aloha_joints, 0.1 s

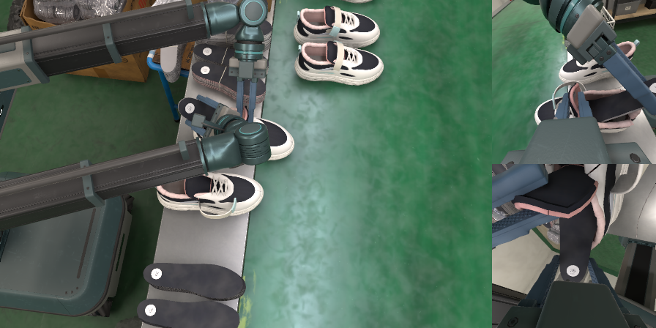R joints -22 180 183 50 -112 43, 613 241 130, -61 52 -59, -34 -85 -40, 52. L joints 21 139 175 50 -104 -106, 727 239 122, 4 -78 -62, -100 0 -6, 14. Torso joints 532. Camera 789 -225 1087, -4 34 -94, 99 12 0
[0.364, 0.139, 0.175, 0.871, -1.814, -1.848, 0.17, -0.384, 0.180, 0.183, 0.878, -1.952, 0.745, 0.65, 0.532]

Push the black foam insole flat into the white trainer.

[0.365, 0.139, 0.176, 0.871, -1.818, -1.851, 0.12, -0.383, 0.182, 0.185, 0.859, -1.952, 0.744, 0.61, 0.532]
